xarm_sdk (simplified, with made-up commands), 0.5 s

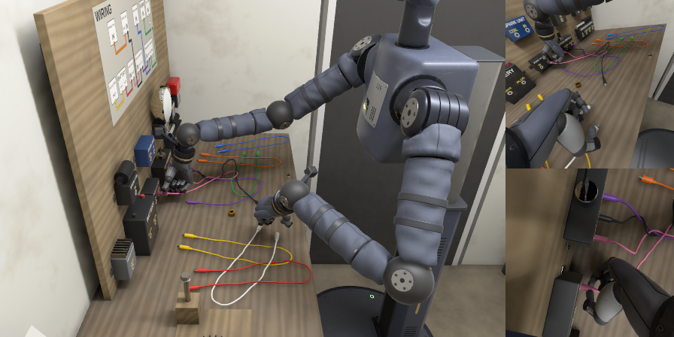R 709 -103 39, 47 58 -67, -17 -69 -71, 0, tips 16 36 106, 19 56 109, 6 45 63, -10 43 56, -22 42 51. L 360 52 53, -24 -25 -94, -76 65 2, 15, tips 17 -26 106, 17 -67 108, 6 -43 74, -10 -40 66, -21 -39 59. Base. Camera 466 983 781, -3 -86 -51, -100 3 1
right.set_servo_cartesian([709.2, -103.1, 39.3, -133.5, -13.1, -27.0])
right.set_gripper_position(0)
right.move_thumb(15.6, 35.7, 106.5)
right.move_index(18.6, 55.7, 108.6)
right.move_middle(6.1, 45.2, 63.2)
right.move_ring(-10.2, 43.1, 56.1)
right.move_little(-21.8, 41.8, 51.0)
left.set_servo_cartesian([359.5, 51.7, 52.9, 178.7, -20.0, -130.3])
left.set_gripper_position(129)
left.move_thumb(17.3, -25.7, 106.5)
left.move_index(17.2, -67.5, 107.8)
left.move_middle(6.4, -43.1, 74.0)
left.move_ring(-9.6, -40.3, 65.6)
left.move_little(-21.0, -39.4, 59.4)
base.move(0.0, 0.0, 0.0)

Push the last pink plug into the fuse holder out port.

right.set_servo_cartesian([705.7, -103.7, 40.3, -133.6, -13.1, -27.1])
right.set_gripper_position(114)
right.move_thumb(17.3, 27.3, 106.4)
right.move_index(16.8, 67.0, 107.7)
right.move_middle(6.1, 43.6, 72.9)
right.move_ring(-10.0, 40.5, 64.8)
right.move_little(-20.6, 39.1, 58.5)
left.set_servo_cartesian([372.8, 62.6, 104.8, 169.4, -21.1, -109.8])
left.set_gripper_position(81)
left.move_thumb(17.3, -30.0, 105.0)
left.move_index(17.5, -62.5, 106.3)
left.move_middle(6.4, -43.5, 72.4)
left.move_ring(-9.5, -40.2, 64.6)
left.move_little(-21.2, -38.9, 58.0)
base.move(0.1, 0.0, 0.0)
